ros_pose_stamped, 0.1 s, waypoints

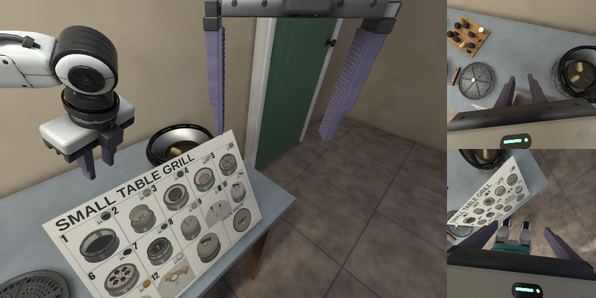R 370 -34 419, 0 0 -100, 0 -100 0, 128. L 422 312 259, 15 44 -88, 94 -33 0, 36. Base. Camera 154 9 552, 77 8 -63, 10 -99 0
right_pose: {position: {x: 0.3700, y: -0.0337, z: 0.4189}, orientation: {x: 1.000, y: 0.000, z: -0.001, w: 0.000}}
right_gripper: {position: 0.1280}
left_pose: {position: {x: 0.4217, y: 0.3120, z: 0.2590}, orientation: {x: -0.792, y: -0.562, z: -0.195, w: 0.140}}
left_gripper: {position: 0.0358}
base: {forward: 0.0000, left: 0.0000, turn_left: 0.000}

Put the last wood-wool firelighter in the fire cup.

right_pose: {position: {x: 0.3709, y: -0.0349, z: 0.4184}, orientation: {x: 1.000, y: 0.000, z: 0.000, w: 0.000}}
left_pose: {position: {x: 0.4225, y: 0.3116, z: 0.2586}, orientation: {x: -0.790, y: -0.562, z: -0.198, w: 0.141}}
base: {forward: -0.0172, left: 0.0001, turn_left: 0.038}
